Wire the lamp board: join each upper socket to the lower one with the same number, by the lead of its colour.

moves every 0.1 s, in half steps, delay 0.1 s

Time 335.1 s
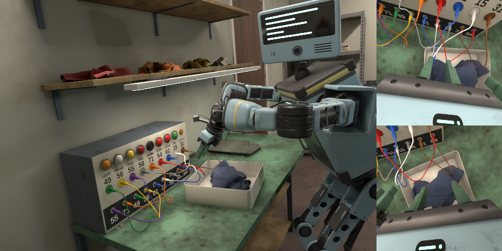C512 R526586552465591523555500584060e559536615 L502590522453582532555500583030e573545442

hold
hold
hold
hold
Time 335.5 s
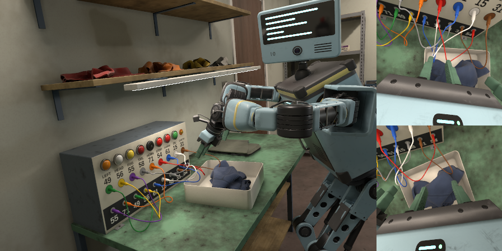C512 R526586552465591523555500584060e559536615 L502590522453582532555500583030e573545442

done
